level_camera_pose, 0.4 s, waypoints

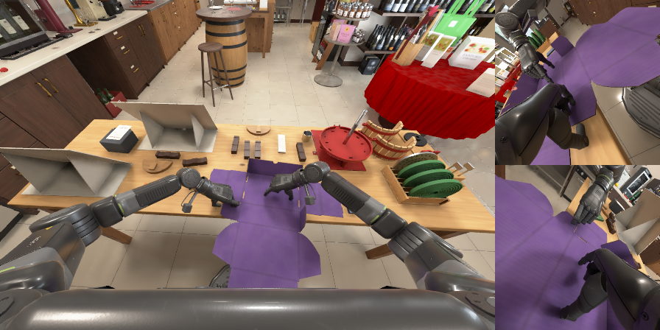R 129 651 342, -2 100 2, -98 -2 19, 67, tips 15 -12 122, 16 98 126, 7 43 74, -10 40 66, -21 39 60. L -91 668 301, 8 100 0, -99 8 8, 25, tips 17 -19 106, 16 -75 107, 6 -43 75, -10 -40 66, -21 -39 59. Base. Head 0 52. Camera 1465, 0 78 62, 100 0 0
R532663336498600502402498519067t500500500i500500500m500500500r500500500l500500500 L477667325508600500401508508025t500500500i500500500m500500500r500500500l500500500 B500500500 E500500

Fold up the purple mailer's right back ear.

R533666334500600500402500519053t503503500i502495501r500500499 L480667325508600500401508508026m500499500r501500500 B501500500 E503497
